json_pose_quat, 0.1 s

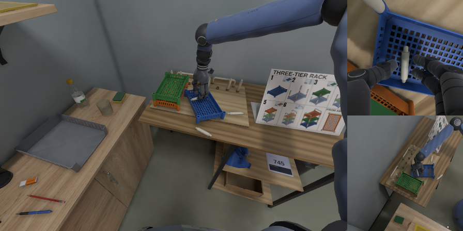R 854 -200 66, 0 -1 -100, -93 -37 1, 30, tips 0 -27 176, 15 26 178, -15 25 178. Base. Camera 138 -9 628, 69 -3 -72, -5 -100 0
{"arm": {"position": [0.854, -0.200, 0.066], "rotation": [0.005, 0.827, -0.562, 0.001], "gripper": 0.030, "thumb": [0.000, -0.027, 0.176], "index": [0.015, 0.026, 0.178], "middle": [-0.015, 0.025, 0.178]}, "base": [0.000, 0.000, 0.000]}

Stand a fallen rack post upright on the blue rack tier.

{"arm": {"position": [0.853, -0.200, 0.055], "rotation": [0.005, 0.827, -0.562, 0.002], "gripper": 0.031, "thumb": [0.000, -0.028, 0.176], "middle": [-0.015, 0.026, 0.178]}}
